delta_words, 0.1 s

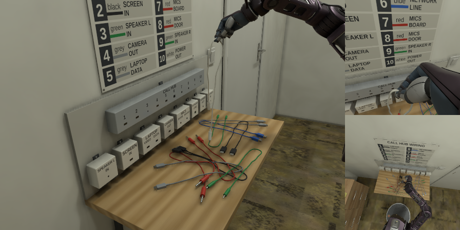R 149 121 922, -59 77 -25, -39 0 92, 0, tips 12 37 104, 14 44 105, 5 38 53, -9 36 47, -18 35 42. Base. Camera 1422, -2 40 92, 100 5 0

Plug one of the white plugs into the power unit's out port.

R right 0t507540472i510460468m500500500r500500500l500500500 B500500500
